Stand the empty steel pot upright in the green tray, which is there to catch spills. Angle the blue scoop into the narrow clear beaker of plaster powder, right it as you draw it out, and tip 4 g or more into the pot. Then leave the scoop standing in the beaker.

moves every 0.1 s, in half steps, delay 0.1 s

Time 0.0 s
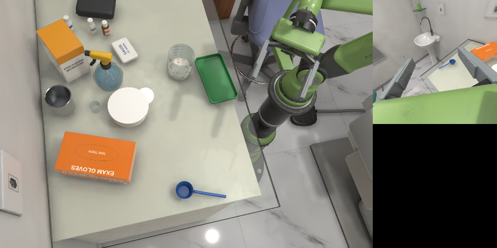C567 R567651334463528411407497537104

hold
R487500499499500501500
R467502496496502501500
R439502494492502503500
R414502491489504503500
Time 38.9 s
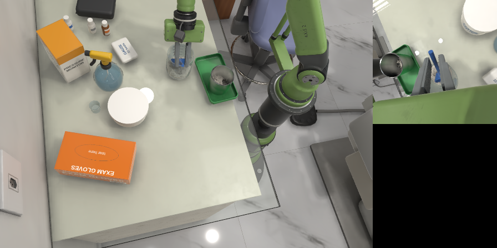C567 R520710379502586450400500496025

R500500500
hold
hold
hold
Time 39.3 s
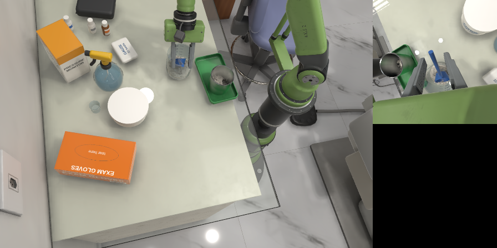C567 R520710379502587450400500496041

hold
hold
hold
R500486506
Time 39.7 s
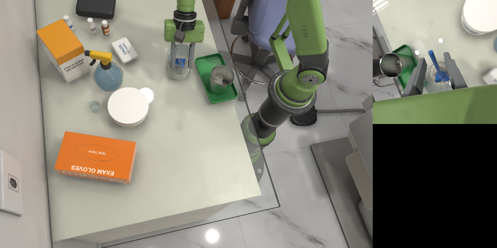C567 R520710379502586450400500496041

R499470510500500500540
R499454516500500500540
R499446518500500500540
R499432524500500500540
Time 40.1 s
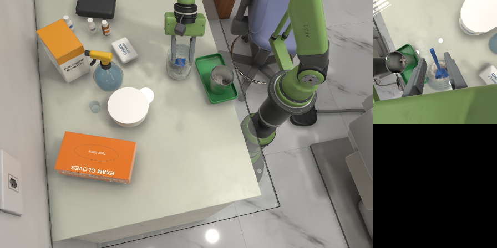C567 R520703382502586450400500496044

R499422527500500500540
R499420527500500500540
R499426524500500500528
R499444518
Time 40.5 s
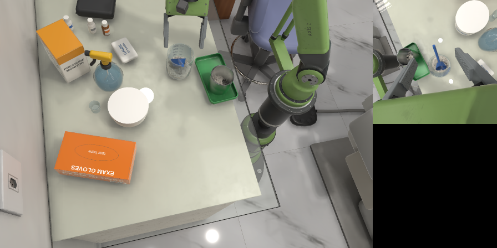C567 R519688387502587450400500496098

R499464513
R499482507
R500494503
hold
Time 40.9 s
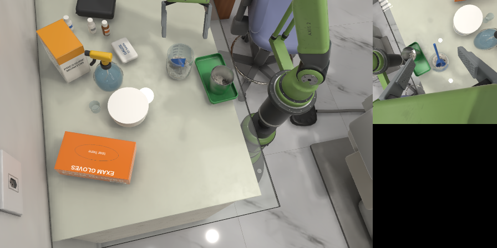C567 R519682389502587450400500496104

hold
hold
hold
hold
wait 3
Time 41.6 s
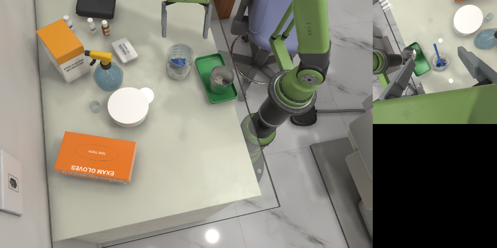C567 R519682389502587450400500496104

hold
hold
hold
hold
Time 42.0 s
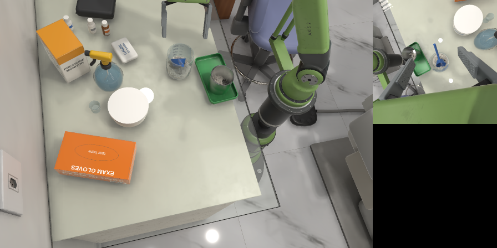C567 R519682389502587450400500496104

hold
hold
hold
hold
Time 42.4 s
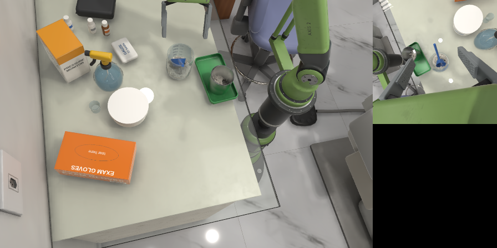C567 R519682389502587450400500496104

done
